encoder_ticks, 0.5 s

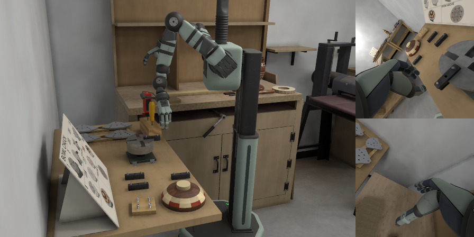R joints 170 69 37 131 77 1 -28, 414 -346 326, 1 -2 -100, 99 -17 1, 81, tips 13 -10 103, 18 89 104, 3 90 105, -11 90 102. L joints 135 -9 3 128 33 -20 105, 354 309 150, -1 1 -100, 25 -97 -1, 29, tips 13 -19 105, 20 -60 105, 5 -60 106, -8 -34 55. Torso joints 820. Base. Camera 359 1717 654, -5 -95 -32, -100 5 1
3982,2837,2465,3537,2926,2060,1732,81,13,-10,103,18,89,104,3,90,105,-11,90,102,3586,1949,2087,3501,2419,1822,3238,29,13,-19,105,20,-60,105,5,-60,106,-8,-34,55,820,0,0,2048

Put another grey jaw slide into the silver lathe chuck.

3985,2844,2463,3533,2927,2061,1724,81,13,-10,103,18,89,104,3,90,105,-11,90,102,3587,1947,2090,3501,2420,1819,3242,28,12,-19,105,20,-60,105,5,-60,106,-8,-34,55,820,42,58,1919
